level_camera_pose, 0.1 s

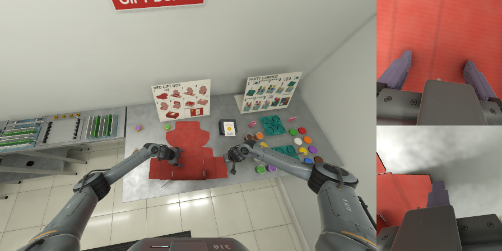R 278 905 138, 1 100 0, 100 -1 1, 0. L -52 925 157, 47 88 0, 1 0 -100, 94. Base. Head 0 66. Camera 1805, 0 91 41, 100 0 0
R569726284501600500600499501000 L487731289547588500501500400094 B500500500 E500500

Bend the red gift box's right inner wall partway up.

R565721284500600500600500501000 L487734288547588500499500400094
